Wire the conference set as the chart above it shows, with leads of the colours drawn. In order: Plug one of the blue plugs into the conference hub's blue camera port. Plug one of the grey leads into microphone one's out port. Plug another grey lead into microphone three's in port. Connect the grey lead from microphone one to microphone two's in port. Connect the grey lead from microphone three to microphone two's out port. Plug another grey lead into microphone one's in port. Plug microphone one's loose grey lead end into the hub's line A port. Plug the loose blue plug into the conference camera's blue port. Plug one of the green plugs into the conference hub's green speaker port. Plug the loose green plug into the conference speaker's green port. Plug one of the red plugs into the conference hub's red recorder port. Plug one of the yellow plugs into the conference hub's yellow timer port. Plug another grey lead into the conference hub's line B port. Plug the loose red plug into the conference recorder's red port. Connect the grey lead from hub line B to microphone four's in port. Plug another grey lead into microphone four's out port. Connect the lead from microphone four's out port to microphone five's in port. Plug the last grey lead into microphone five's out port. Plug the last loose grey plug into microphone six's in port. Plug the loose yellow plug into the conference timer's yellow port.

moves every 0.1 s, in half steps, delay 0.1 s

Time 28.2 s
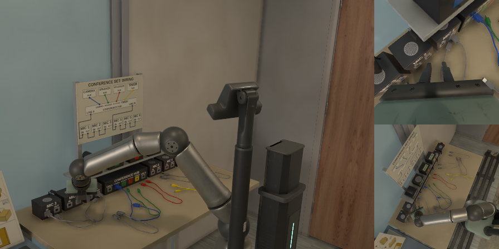C516 R404689617491582557598499517026e492607571

R529498539501520501500
R516500521
hold
hold
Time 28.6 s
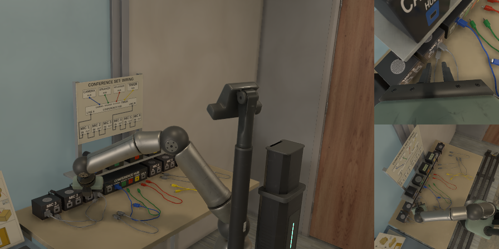C516 R409689624497581558600500505026e493607572

R499500499
R499502501506500500488
R499510510516504501500
R499520518521504501500
R496526521518502501500
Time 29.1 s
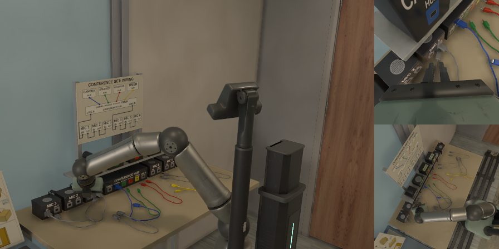C516 R409690624498578563600500504014e491608570

R498528520510502501500
R497526511
R497520506
hold
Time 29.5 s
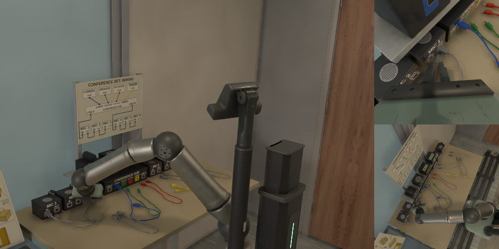C516 R408696628498572569600500503014e487612569

R501502501
hold
hold
R500500500500500500486
